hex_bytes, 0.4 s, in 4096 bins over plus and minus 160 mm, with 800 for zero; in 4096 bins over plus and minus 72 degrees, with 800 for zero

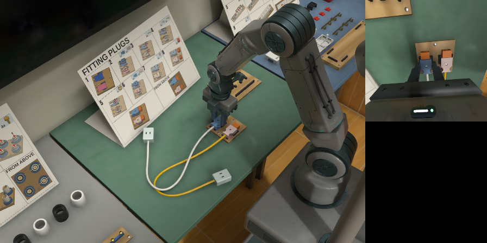R 95 1137 981, 0 100 0, 72 0 -70, 30. Base. Camera 1932, -2 76 65, 100 2 0

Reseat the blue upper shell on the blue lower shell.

7FB80083D800800800C5D800800800
